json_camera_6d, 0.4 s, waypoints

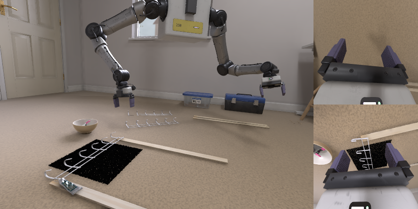R -195 3 996, 7 98 17, 94 -1 -35, 94. L 691 -65 986, -9 93 -35, -87 9 48, 94. Base. Camera 412, 5 -98 -20
{"right": {"position": [-0.195, 0.003, 0.996], "rotation": [0.339, -0.181, 0.923, 0.938, -0.011, -0.347], "gripper": 0.094}, "left": {"position": [0.691, -0.065, 0.986], "rotation": [-0.478, -0.346, -0.807, -0.873, 0.090, 0.478], "gripper": 0.094}, "base": [0.000, 0.000, 0.000]}

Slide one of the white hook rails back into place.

{"done": true}
